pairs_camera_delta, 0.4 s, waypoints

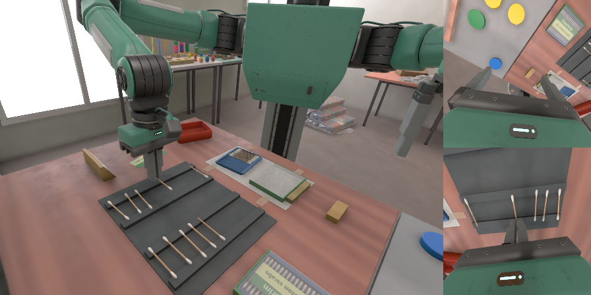R -146 56 513, -7 87 49, -65 34 -68, 4. L 301 11 301, -6 87 49, -94 -22 28, 110. Camera 351, 6 -87 -49

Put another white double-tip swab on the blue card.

R: position x=+77 y=-34 z=+53 rotation rx=+0.9 ry=-2.3 rz=+0.0 grip=+2 | L: position x=+1 y=+0 z=+0 rotation rx=-0.1 ry=+0.0 rz=+0.0
